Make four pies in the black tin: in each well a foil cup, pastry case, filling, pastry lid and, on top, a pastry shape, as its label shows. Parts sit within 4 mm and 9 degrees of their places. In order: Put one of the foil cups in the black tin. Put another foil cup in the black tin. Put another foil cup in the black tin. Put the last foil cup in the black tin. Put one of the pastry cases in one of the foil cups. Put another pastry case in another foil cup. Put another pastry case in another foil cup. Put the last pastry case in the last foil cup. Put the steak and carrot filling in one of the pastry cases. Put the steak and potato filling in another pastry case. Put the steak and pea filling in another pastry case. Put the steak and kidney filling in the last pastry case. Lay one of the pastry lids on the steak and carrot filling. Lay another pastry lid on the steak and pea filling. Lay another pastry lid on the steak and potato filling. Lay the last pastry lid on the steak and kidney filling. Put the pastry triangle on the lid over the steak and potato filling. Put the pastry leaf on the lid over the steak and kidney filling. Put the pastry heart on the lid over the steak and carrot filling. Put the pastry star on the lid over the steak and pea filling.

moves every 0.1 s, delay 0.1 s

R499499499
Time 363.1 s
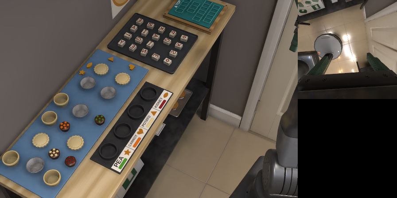C553 R617736487500600500563500578110e592646404

B505499504
B517496514
B532492527
B544490538
R497501502 B550489542
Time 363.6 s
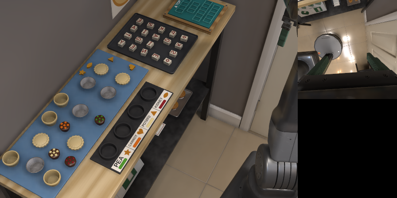C553 R605736495500600500558500581110e586646409

B548489541
B540491534
B527494523
B511498510
hold
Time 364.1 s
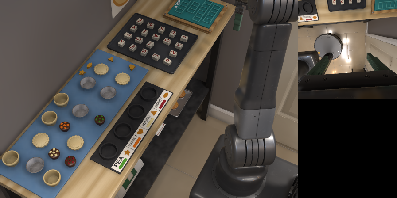C553 R574736512500600500548500588110e565646425

hold
hold
hold
hold
hold
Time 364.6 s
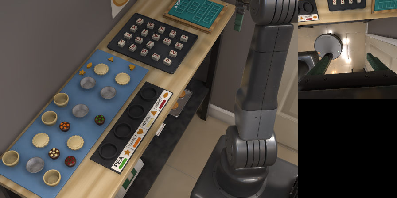C553 R575736512500600500548500588110e565646425

hold
R492502498
R484505497500500500460
R475508496500500500460
R467510496500500500460
R459513495
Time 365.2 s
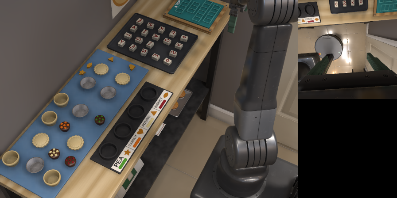C553 R569738511500600500548500588110e564646425

R453516495500500500478
R451517494
R451517494
R451517494
R451518494
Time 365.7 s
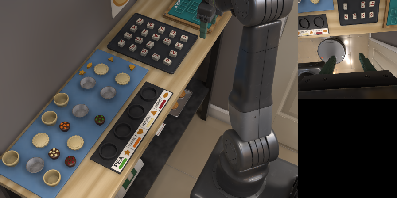C553 R544747509501600500548500588068e557647427

R452518495
R452518495
R452518494
R452519494
R452519494
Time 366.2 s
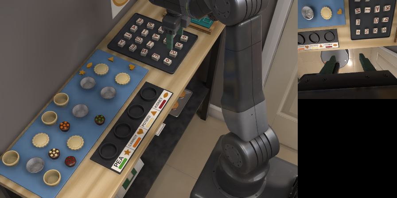C553 R517757506501600500548500588068e545650433

R453520495
R454520495
R453520495
R453521494
R454522494
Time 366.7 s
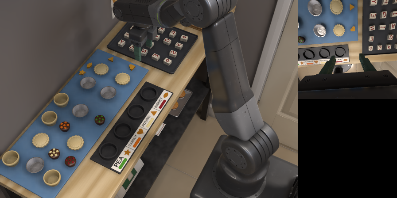C553 R491769504501600500548500588068e530657439

R455522495
R455523495
R455524495
R456525495
R459525495
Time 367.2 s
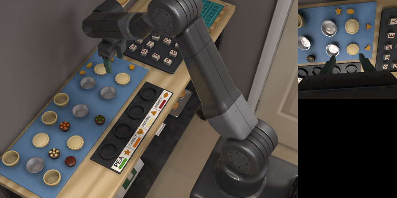C553 R465782502501600500548500588068e512669443

R462524495
R468521496
R475518497
R483513498
R490508498
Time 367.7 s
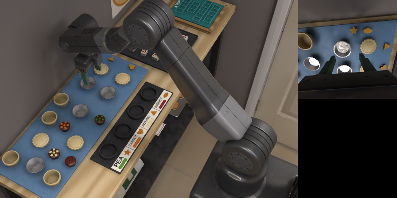C553 R445795500501600500548500588068e497682446

R496503499
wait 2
R501499499
hold
R501498499
R501498498
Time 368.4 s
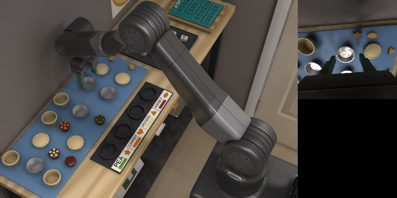C553 R443797499500600500548500588068e495684446

hold
R501499499
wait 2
R499501498501501500500
R497503496
R497509497
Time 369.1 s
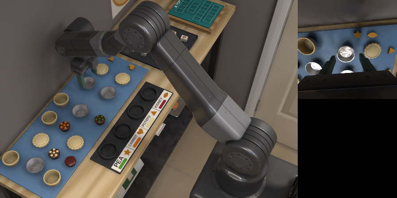C553 R442797499500600500549500587068e495684445

R499513499
R501511500
R501506499500500501500
hold
hold
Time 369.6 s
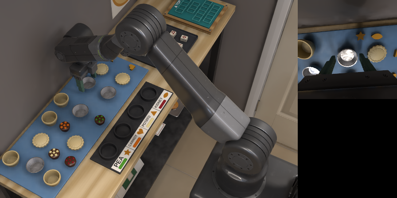C553 R442802498500600500549500587068e493686446

R501500500500500500486
hold
hold
hold
hold
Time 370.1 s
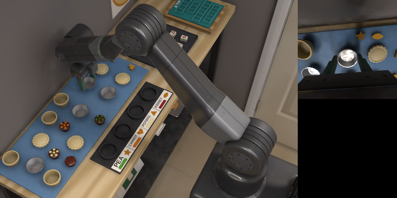C553 R442803498500600500549500587055e493686446

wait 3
R501493499
R501486499
R501480499
R502477499
R513479497
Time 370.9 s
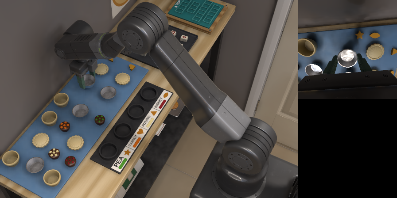C553 R442798498500600500549500587055e495684445

R526484495
R539490494
R548495493
R551498492
R551499491
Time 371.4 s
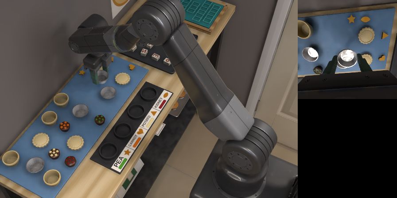C553 R458790496500600500549500587055e506672442

R551499491
R551499492
R549501492
R546502492
R538505493
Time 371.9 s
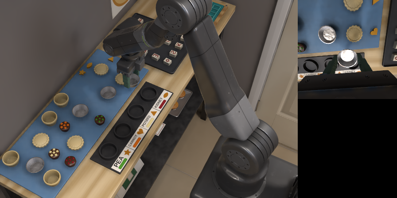C553 R485791491499600500549500587055e520662440

R529507495
R518508497
R509508498
R504505498
hold
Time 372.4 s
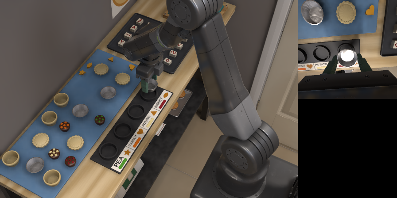C553 R499795489500600500549500587055e524661441

hold
hold
R498502498
R497505496
R498508496
R500511498
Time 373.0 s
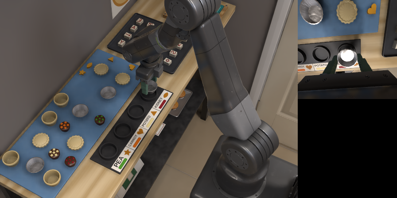C553 R498796489500600500549500587055e523661442

R500512499
R500511499
R501508499
R501504500500500500512
hold
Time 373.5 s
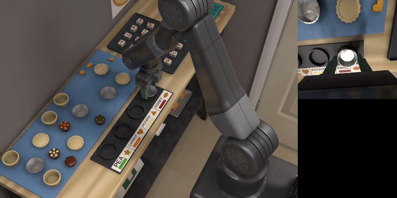C553 R498802488500600500549500587055e520664445

R500500499
hold
hold
hold
R501492499
R500486499
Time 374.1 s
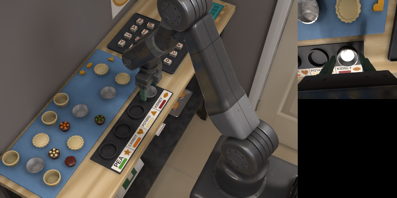C553 R498803488500600500549500587067e519665445

R495485499
R487487499
R477491498
R469494498
R462496498
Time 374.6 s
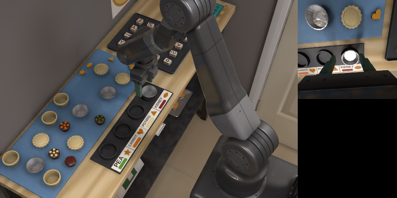C553 R492796488500600500549500587067e520663441

R459498497
R458499497
R460501497
R467502498
R475503498
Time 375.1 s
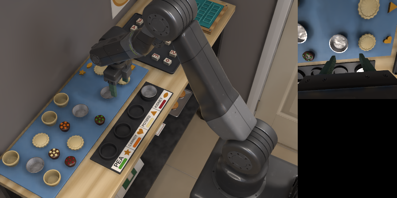C553 R470796487500600500549500587067e509668439

R484504499
R491504499
R496502499
hold
hold
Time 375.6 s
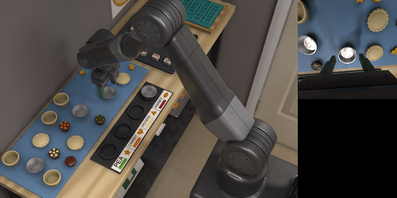C553 R461798487500600500549500587067e504672440

R501506499
R501512499
R501511499
R501506500
hold
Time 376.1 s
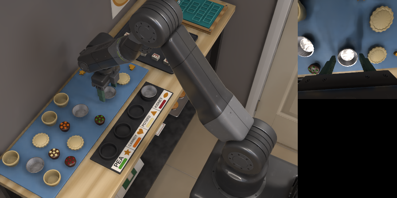C553 R461802487500600500549500587067e503674441

hold
R500499499500500500487
hold
hold
hold
hold
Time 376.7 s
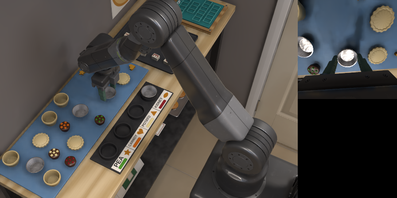C553 R461802487500600500549500587055e502674441

hold
R501496499
R501492499
R501488500
R502485499
R508485494
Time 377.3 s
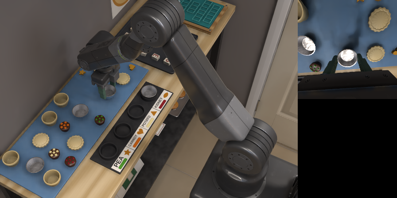C553 R461799487500600500549500587054e504673440

R516487488
R525490482
R532494477
R536498474
R536501474
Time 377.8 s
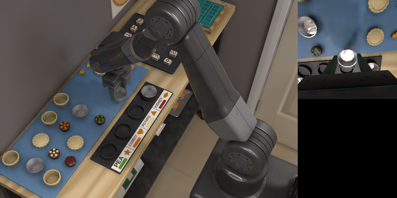C553 R473794478500600500549500587054e512664434

R531503478
R524504483
R515505489
R509505493
R504504497
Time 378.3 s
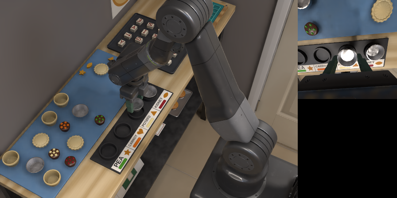C553 R486796469500600500549500587054e518659430

R502501499
hold
hold
R500505500
R500511500
R500512500
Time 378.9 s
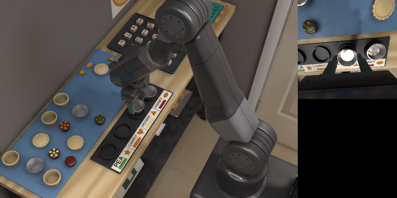C553 R487797468500600500549500587054e517660430

R501510499
R501507499
R501504499500500500513
hold
hold
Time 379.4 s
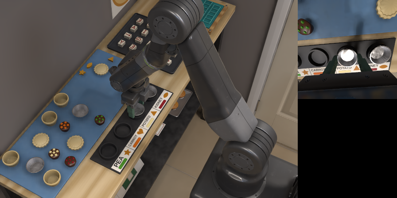C553 R487803468500600500549500587054e513663433

hold
hold
hold
R501493500
R500487500
R494485499
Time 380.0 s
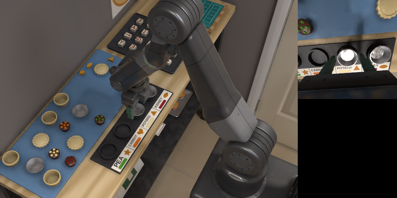C553 R487802468500600500549500587067e514662432

R487487498
R476491498
R467493499
R460496499
R456498498
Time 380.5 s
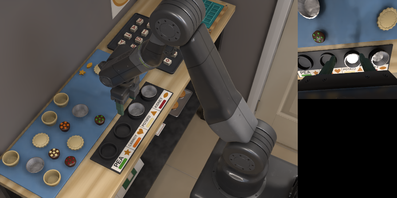C553 R476796468500600500549500587067e513662429

R454499497500500501500
R455499497
R456500498
R459501499
R465502498
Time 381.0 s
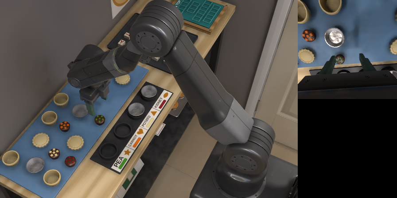C553 R451795467500600500549500587067e501669428

R473503498
R483504499
R491504500
R496502500
hold
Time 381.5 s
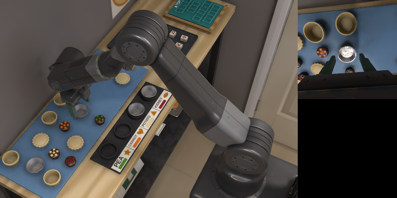C553 R438798467500600500549500587067e494676428

hold
hold
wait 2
R502500501
hold
hold
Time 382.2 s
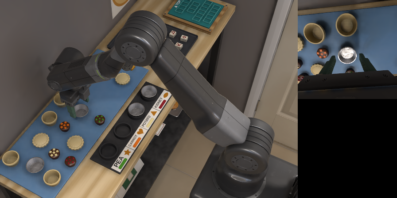C553 R438798467500600500549500587067e494676428

hold
R500506499
R500511499
R501510500
R501505500
R501502500
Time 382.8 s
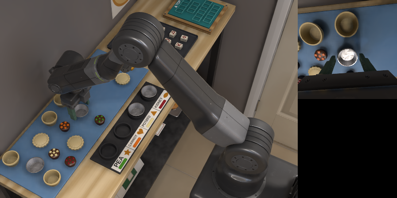C553 R438802467500600500549500587067e492678428

hold
R501500500500500500486
hold
hold
hold
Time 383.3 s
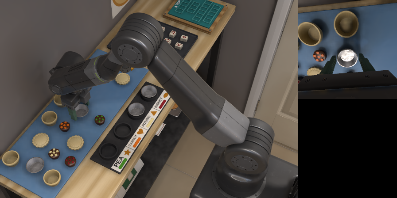C553 R438803467500600500549500587055e492679429

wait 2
R501494499
R501489499
R501484500
R502482499
R510483495
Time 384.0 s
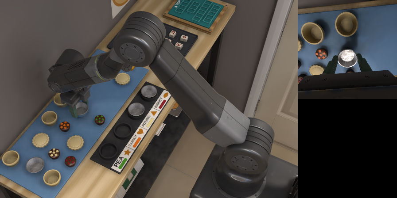C553 R438799467500600500549500587055e494676428

R520486490
R531490486
R539494482
R542498479
R543500479
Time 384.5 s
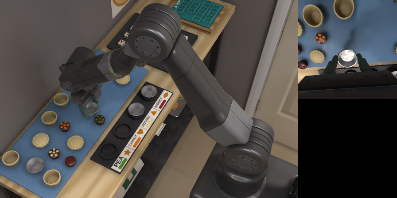C553 R450792461500600500549500587055e503667424

R542501480
R539502481
R533504484
R525506487
R516508492
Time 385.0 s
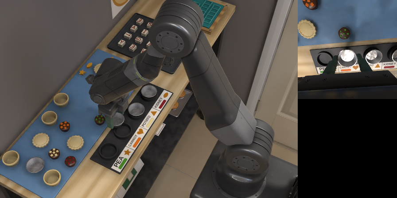C553 R471794450499600500549500587055e513659418

R508508497
R503505499
hold
hold
hold
R500505500
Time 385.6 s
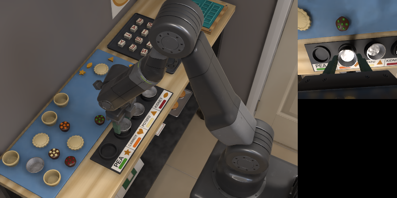C553 R476797448500600500549500587055e513659418

R500510500
R500512500
R501511500
R501507500
R501504500500500500513
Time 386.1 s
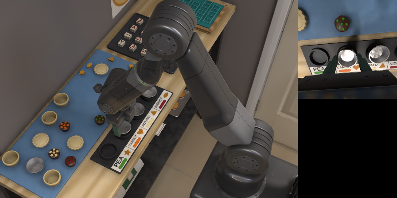C553 R475802448500600500549500587055e509662420

hold
hold
hold
hold
hold
R501493500
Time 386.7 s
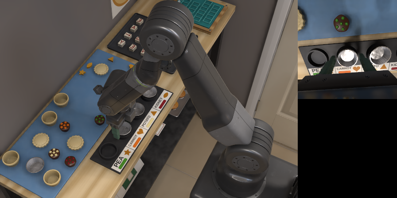C553 R475803448500600500549500587068e508662420

R500486499
R495483497
R489484493
R478487488
R468491483
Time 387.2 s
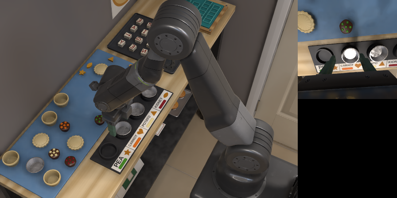C553 R472796446500600500549500587068e512659417

R460495479
R457498476
R455499476
R455499476
R455500476
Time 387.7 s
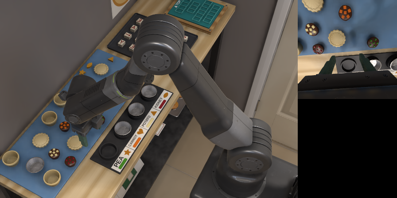C553 R448794434500600500549500587068e504664410

R455500476
R455499476
R455499476
R457499477
R459500479
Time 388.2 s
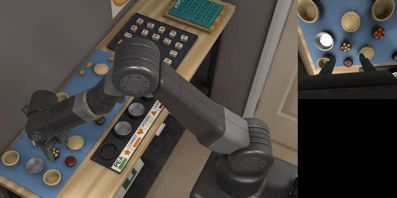C553 R423794421501600500549500587068e491673403

R466502482
R474503486
R483504491
R491504495
R496502499
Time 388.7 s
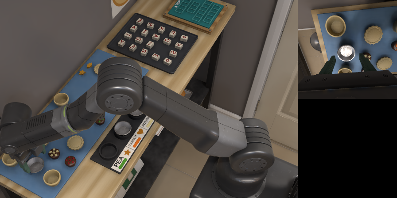C553 R407796413500600500549500587068e482683398

R500500500
hold
hold
R501504501
R501510501
R501511501
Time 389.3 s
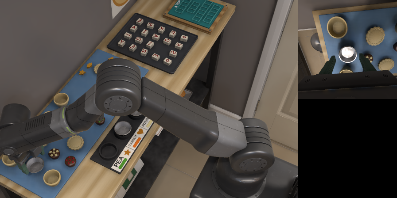C553 R407797413500600500549500587068e481685398

R501509501
R502507501
R502505500
hold
hold
